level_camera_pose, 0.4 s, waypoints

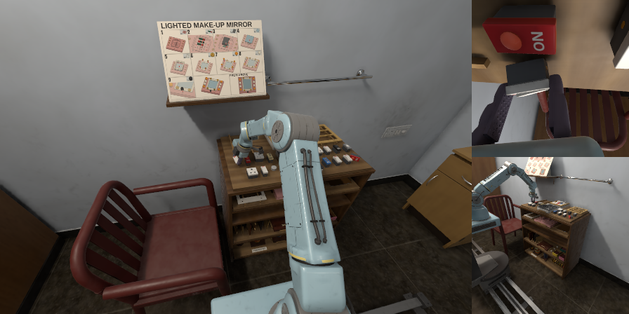R 13 603 689, -24 97 7, 35 15 -92, 44. Base. Head -11 40. Camera 1437, 0 64 77, 100 0 0
R503651422476597507535515408044 B500500500 E500500

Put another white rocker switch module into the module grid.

R504650423437577487521501402035 E499500
